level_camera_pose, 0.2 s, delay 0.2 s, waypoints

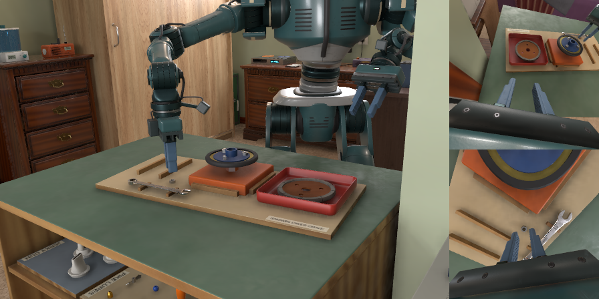R -138 339 990, 1 100 -1, 29 -1 -96, 22. L 321 238 1045, -50 70 -51, -70 1 71, 36. Base. Camera 396, -1 30 96, 100 4 0
R465585497501600499529499404022 L580560511450570449430501571036 B500500500

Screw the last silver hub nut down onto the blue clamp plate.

R465591497501600499528499404019 L580560511450570449429501570036
